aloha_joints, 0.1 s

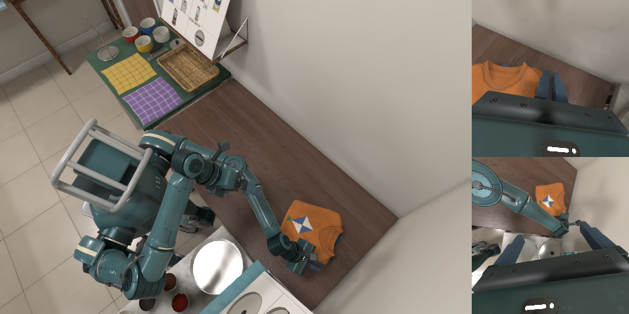R joints 130 2 -72 73 -86 101 165, 428 76 421, 55 15 -82, 83 -3 55, 110. L joints 95 0 -103 48 -120 54 46, 732 2 103, 75 0 -66, -20 -95 -22, 8. Torso joints 252. Base. Camera 542 -180 1143, -20 44 -88, 94 33 -5
[1.657, -0.002, -1.796, 0.842, -2.088, 0.951, 0.799, 0.07, 2.270, 0.031, -1.255, 1.280, -1.509, 1.763, 2.886, 1.00, 0.252, 0.000, 0.000, 0.000]

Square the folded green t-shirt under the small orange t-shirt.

[1.670, 0.029, -1.781, 0.870, -2.072, 0.950, 0.795, 0.08, 2.270, 0.031, -1.255, 1.279, -1.509, 1.763, 2.886, 1.00, 0.252, 0.000, 0.000, 0.000]
